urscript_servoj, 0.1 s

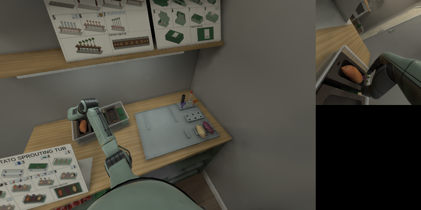R joints -20 37 79 27 -74 -73, 745 338 139, 49 3 -87, 6 100 8, 26, tips 19 25 149, 20 87 150, 8 53 89, -13 48 80. Torso joints 676. Base. Camera 109 -21 798, 68 -19 -71, -27 -96 0
servoj([-0.3504, 0.6414, 1.3738, 0.4779, -1.2885, -1.2703])
rq_move(198)
set_thumb([0.019, 0.025, 0.149])
set_index([0.020, 0.087, 0.150])
set_middle([0.008, 0.053, 0.089])
set_ring([-0.013, 0.048, 0.080])
set_torso([0.676])
set_base([0.000, 0.000, 0.0000])

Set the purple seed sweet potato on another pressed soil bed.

servoj([-0.3274, 0.5658, 1.5189, 0.3869, -1.3203, -1.1383])
rq_move(189)
set_thumb([0.019, 0.023, 0.149])
set_index([0.020, 0.090, 0.150])
set_middle([0.008, 0.053, 0.090])
